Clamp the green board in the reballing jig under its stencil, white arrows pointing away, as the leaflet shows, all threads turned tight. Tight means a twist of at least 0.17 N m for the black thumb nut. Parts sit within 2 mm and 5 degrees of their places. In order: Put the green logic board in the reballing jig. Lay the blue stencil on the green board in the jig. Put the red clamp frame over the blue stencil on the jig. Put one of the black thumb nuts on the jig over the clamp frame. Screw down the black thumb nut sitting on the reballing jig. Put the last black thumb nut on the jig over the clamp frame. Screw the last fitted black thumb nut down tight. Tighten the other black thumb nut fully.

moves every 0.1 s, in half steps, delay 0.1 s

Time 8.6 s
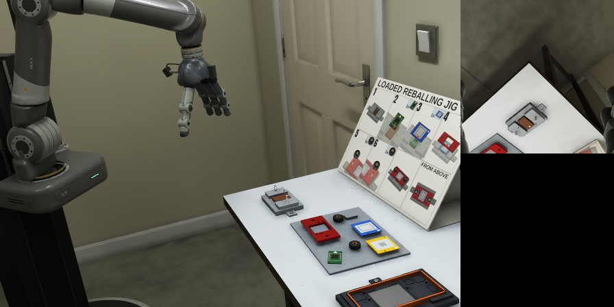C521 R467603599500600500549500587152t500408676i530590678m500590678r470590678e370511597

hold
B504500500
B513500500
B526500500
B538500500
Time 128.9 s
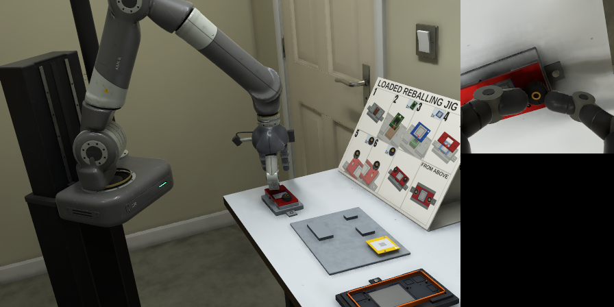C521 R512649575500600500521500598016t500478658i530614666m500518661r470609669e438515569

R500502500500602500500t500513493i500497502m500479488r500497501
R499502498500604500500
R499502498500598500500t500514492i500495503m500479487r500498502
R499502498500580500500
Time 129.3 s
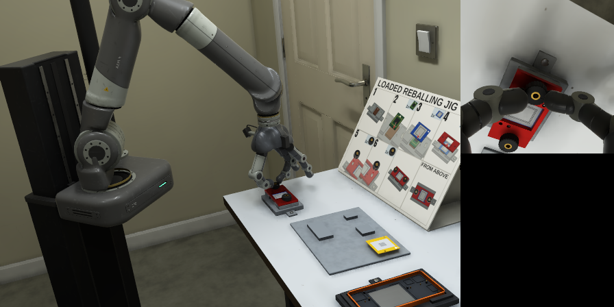C521 R512649575500600500583500555015t500478659i530612667m500517660r470605670e438515572

R500502500500558500500t500514491i500496503m500478486r500498502
R500502500500530500500t500515491i500495503m500477486r500497502
R500502500500510500500
Rt500516490i500498501m500475485r500498501
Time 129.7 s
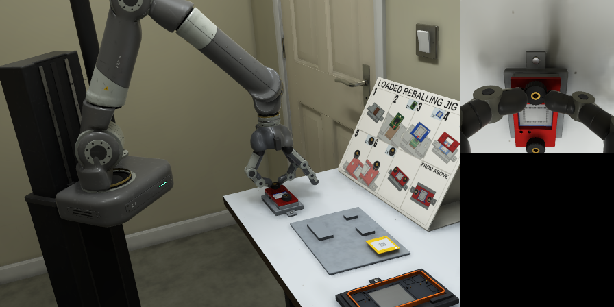C521 R512649575500600500597500523016t500478659i530607671m500517661r470603672e438515573

Ri500497501m500475484r500498501
R498502501502506499500t500517489i500496502m500474483r500498501
R500502500502524499500r500497501e498500510
R500502500500542500500t500518489i500496502m500473483
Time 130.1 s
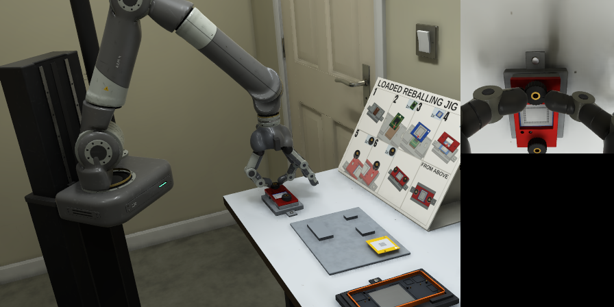C521 R512649575500600500598500519016t500478659i530602673m500518661r470601673e438515573

R498502501500550500500t500518488i500496502m500472482r500497501
R500502500500548500500
R499502498500530500500t500519488i500497501m500471481r500498501
hold
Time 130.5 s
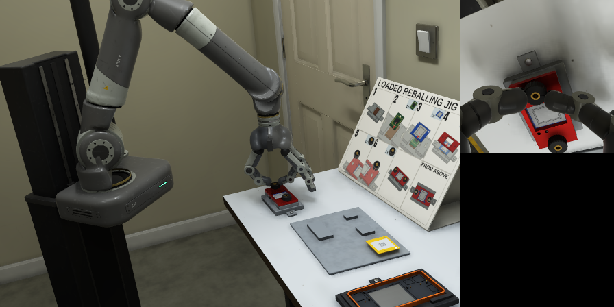C521 R513649575500600500599500486016t500478659i530599674m500517661r470598674e438515576

Rt500520487i500497501m500470480r500498501
hold
Rt500515491m500478487
Rt500504498i500501500m500493497
Rt500499500m500501500r500501500
Rt500497500m500502500
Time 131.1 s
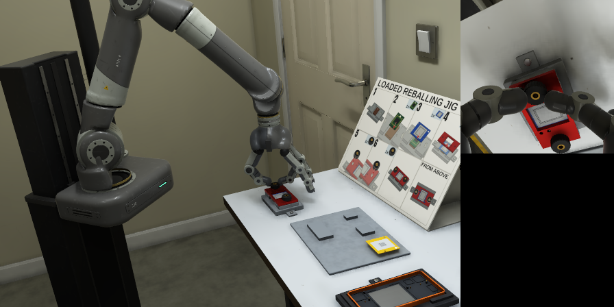C521 R513649575500600500599500484016t500478659i530596675m500517661r470596675e438515576

Rt500496500m500504500
Rt500496500m500505500
Ri500503498r500503498
Rt500500499i500515491r500515491
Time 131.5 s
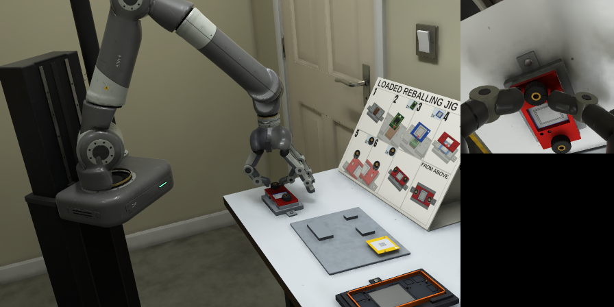C521 R512649575500600500599500484023t500474659i530597675m500521661r470598675e438515576

Ri500519489r500517490
Rt500501500i500520488r500519488
Rt500501500i500514490r500514490
Ri500509493r500510492
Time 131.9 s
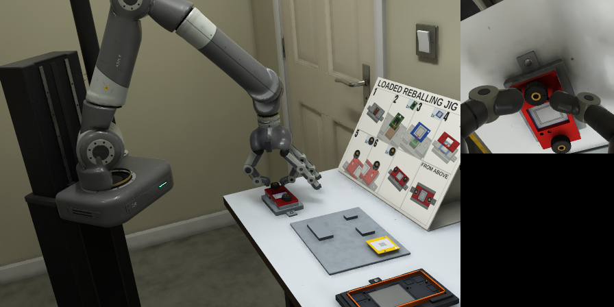C521 R512649575500600500599500484025t500475658i530617663m500522661r470617664e438515576

R500500500500496500500t500501500i500505495
R500500500500478500500i500503497r500503497
R500500500500458500500
R500500500500436500500r500501499
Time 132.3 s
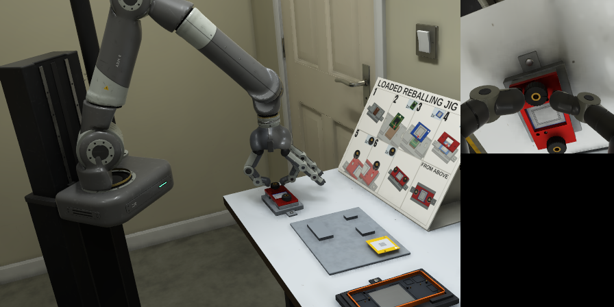C521 R512649575500600500600500496024t500476658i530623658m500523661r470624658e438515576

R500500500500418500500
R500498500500412500500
R498498501500410500500
R498500501500410500500
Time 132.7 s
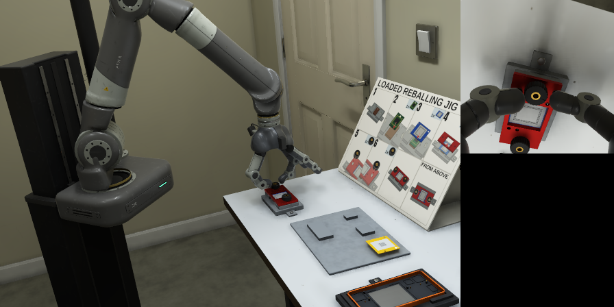C521 R512649575500600500584500555024t500476658i530624657m500523661r470625657e438515573

R500502500500416500500
R500500500500432500500
R500500500500452500500
R498500501500476500500
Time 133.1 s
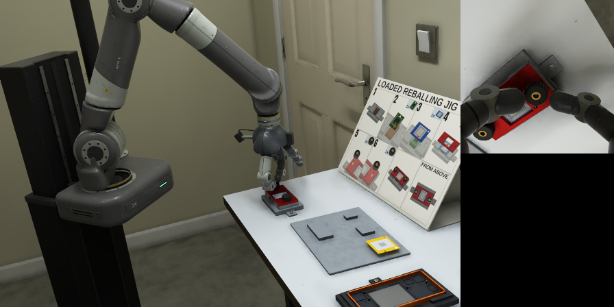C521 R512649575500600500540500592024t500476658i530624657m500523661r470625657e438515570

hold
hold
Rt500505500m500494499
hold
hold
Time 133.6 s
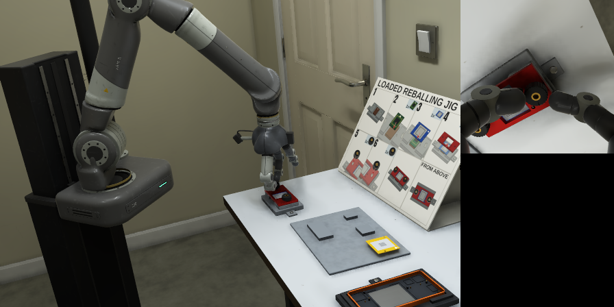C521 R512649575500600500534500594022t500476658i530624657m500522660r470625657e438515569

Rt500499500m500495500
Rt500499499m500499499
Rt500507496i500497503m500488494r500496504
Rt500514492i500493506m500478486r500493506
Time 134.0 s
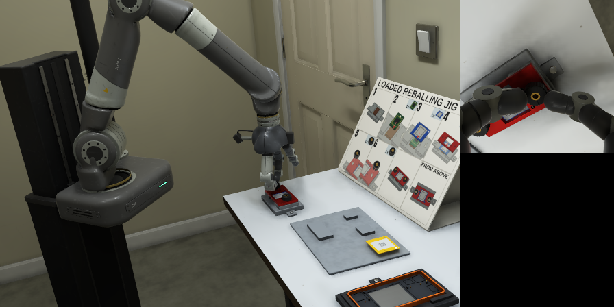C521 R512649575500600500534500594016t500478658i530624657m500517660r470625657e438515569

Rt500519489m500472481r500493506
Ri500492506r500492506
Rt500520488i500492506m500470480r500492506
Ri500492506r500492506
